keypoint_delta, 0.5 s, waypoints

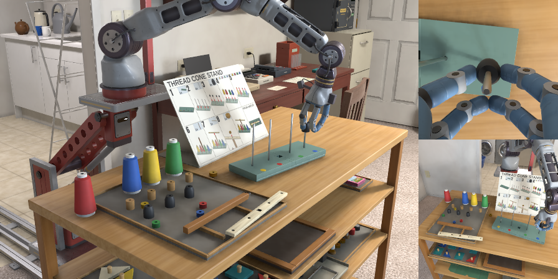R 339 457 1486, -17 98 13, 67 1 74, 21, tips 18 -18 146, 18 19 146, -18 6 142, -18 -6 142. Base. Camera 564, 0 32 95, 100 0 0

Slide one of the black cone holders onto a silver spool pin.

R499557501510500511490499489t500512495i500482493m500496498r500503498 B500500500
